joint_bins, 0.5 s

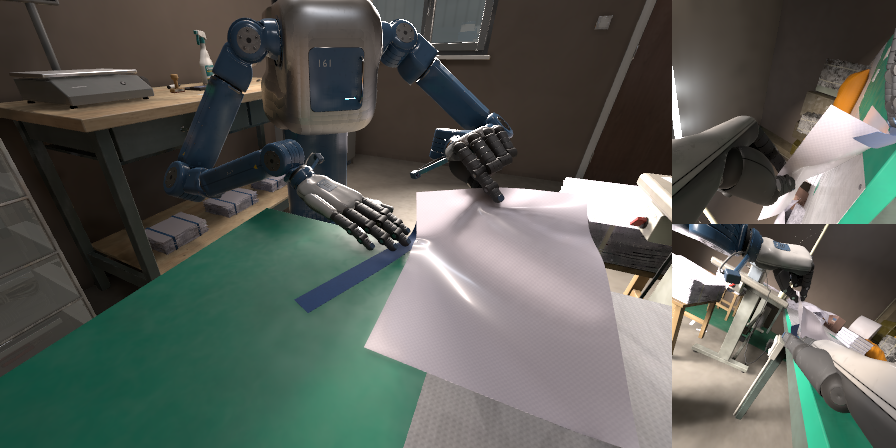R joints 7 34 -27 129 32 -59 12, 586 -89 645, 18 24 -95, 79 54 29, 42, tips 79 147 106, 38 203 138, 6 217 145, -25 205 139, -57 174 121. L joints 31 45 -55 123 -38 -45 56, 764 128 819, 89 3 -45, -40 50 -77, 0, tips 21 -57 177, 23 -73 178, 9 -64 89, -14 -61 80, -31 -59 72. Torso joints 188. Camera 1182 -333 1062, -83 27 -49, 31 95 0

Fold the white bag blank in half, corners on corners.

128 128 128 128 128 128 128 51 128 128 128 128 128 128 128 128 128 128 128 128 128 128 128 128 128 128 128 128 128 128 0 128 128 128 128 128 128 128 128 128 128 128 128 128 128 128 128
